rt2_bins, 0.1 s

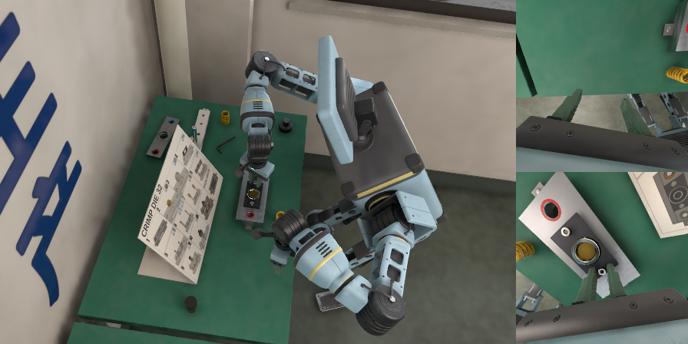R 437 -62 906, 0 -1 -100, 73 -69 0, 19. L 422 278 976, 0 1 -100, -55 -83 -1, 70. Base. Camera 679 842 2260, -16 -57 -81, -98 18 6

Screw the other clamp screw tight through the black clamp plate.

0 128 128 128 129 128 172 210 128 128 128 128 128 128 93 128 128 128
